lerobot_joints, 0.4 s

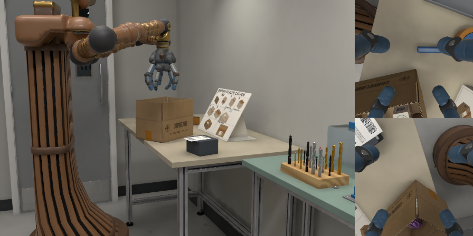R joints 79 95 -73 131 105 -99 -73, 479 -363 329, 0 0 -100, -61 80 0, 132, tips 0 -76 179, 75 0 179, 0 76 179, -75 0 179. L joints 49 105 -88 125 107 -98 -30, 507 219 289, -13 24 -96, 27 94 20, 96, tips 0 58 179, 58 0 179, 0 -58 179, -57 0 179. Torso joints 371. Base. Camera 285 -2208 467, 14 98 -16, 99 -14 0
{"right_j1.pos": 78.8, "right_j2.pos": 94.8, "right_j3.pos": -73.4, "right_j4.pos": 131.3, "right_j5.pos": 104.7, "right_j6.pos": -99.0, "right_j7.pos": -72.9, "right_grip.pos": 67, "right_thumb_x.pos": 0.0, "right_thumb_y.pos": -75.6, "right_thumb_z.pos": 179.2, "right_index_x.pos": 74.9, "right_index_y.pos": 0.4, "right_index_z.pos": 179.3, "right_middle_x.pos": 0.4, "right_middle_y.pos": 75.7, "right_middle_z.pos": 179.1, "right_ring_x.pos": -75.3, "right_ring_y.pos": -0.2, "right_ring_z.pos": 178.9, "left_j1.pos": 49.0, "left_j2.pos": 104.7, "left_j3.pos": -88.2, "left_j4.pos": 124.9, "left_j5.pos": 106.6, "left_j6.pos": -98.1, "left_j7.pos": -29.6, "left_grip.pos": 49, "left_thumb_x.pos": 0.0, "left_thumb_y.pos": 57.7, "left_thumb_z.pos": 178.9, "left_index_x.pos": 58.1, "left_index_y.pos": 0.2, "left_index_z.pos": 178.9, "left_middle_x.pos": 0.1, "left_middle_y.pos": -58.0, "left_middle_z.pos": 178.9, "left_ring_x.pos": -57.3, "left_ring_y.pos": 0.1, "left_ring_z.pos": 178.9, "t1.pos": 371.0, "forward.pos": 0.0, "left.pos": 0.0, "turn_left.pos": 0.0}

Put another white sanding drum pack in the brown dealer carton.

{"right_j1.pos": 78.7, "right_j2.pos": 94.9, "right_j3.pos": -73.5, "right_j4.pos": 131.3, "right_j5.pos": 104.7, "right_j6.pos": -99.0, "right_j7.pos": -72.8, "right_grip.pos": 68, "right_thumb_x.pos": 0.0, "right_thumb_y.pos": -75.3, "right_thumb_z.pos": 179.2, "right_index_x.pos": 75.3, "right_index_y.pos": 0.4, "right_index_z.pos": 179.3, "right_middle_x.pos": 0.4, "right_middle_y.pos": 76.1, "right_middle_z.pos": 179.1, "right_ring_x.pos": -75.9, "right_ring_y.pos": -0.3, "right_ring_z.pos": 178.9, "left_j1.pos": 61.6, "left_j2.pos": 103.0, "left_j3.pos": -90.5, "left_j4.pos": 131.5, "left_j5.pos": 99.5, "left_j6.pos": -98.1, "left_j7.pos": -42.1, "left_grip.pos": 50, "left_thumb_x.pos": 0.0, "left_thumb_y.pos": 59.0, "left_thumb_z.pos": 178.7, "left_index_x.pos": 58.7, "left_index_y.pos": 0.2, "left_index_z.pos": 179.0, "left_middle_x.pos": 0.1, "left_middle_y.pos": -58.7, "left_middle_z.pos": 179.1, "left_ring_x.pos": -59.1, "left_ring_y.pos": 0.1, "left_ring_z.pos": 178.6, "t1.pos": 370.7, "forward.pos": 0.0, "left.pos": 0.0, "turn_left.pos": 0.0}
